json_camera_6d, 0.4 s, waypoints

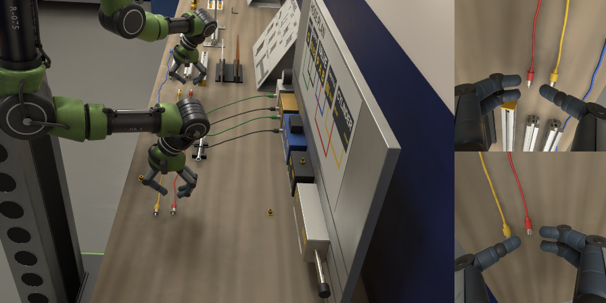R -139 110 1168, 6 82 57, 100 -1 -9, 25, tips 0 -21 130, 12 20 130, -12 21 131. L -138 -250 1681, 6 81 58, -100 6 2, 24, tips 0 21 129, 12 -20 131, -12 -20 131. Base. Camera 826, 5 -81 -58
{"right": {"position": [-0.139, 0.110, 1.168], "rotation": [0.064, -0.577, 0.814, 0.996, -0.012, -0.086], "gripper": 0.025, "thumb": [0.000, -0.021, 0.130], "index": [0.012, 0.020, 0.130], "middle": [-0.012, 0.021, 0.131]}, "left": {"position": [-0.138, -0.250, 1.681], "rotation": [0.019, 0.577, -0.817, -0.998, 0.064, 0.021], "gripper": 0.024, "thumb": [0.000, 0.021, 0.129], "index": [0.012, -0.020, 0.131], "middle": [-0.012, -0.020, 0.131]}, "base": [0.000, 0.000, 0.000]}

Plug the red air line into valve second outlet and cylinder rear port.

{"right": {"position": [-0.140, 0.153, 1.201], "rotation": [0.007, -0.579, 0.815, 0.999, 0.042, 0.022], "gripper": 0.025, "thumb": [0.000, -0.021, 0.130], "index": [0.012, 0.021, 0.130], "middle": [-0.012, 0.021, 0.130]}, "left": {"position": [-0.137, -0.210, 1.711], "rotation": [-0.005, 0.581, -0.814, -0.998, -0.048, -0.028], "gripper": 0.024, "thumb": [0.000, 0.021, 0.129], "index": [0.012, -0.020, 0.131], "middle": [-0.012, -0.020, 0.131]}, "base": [0.000, 0.000, 0.000]}
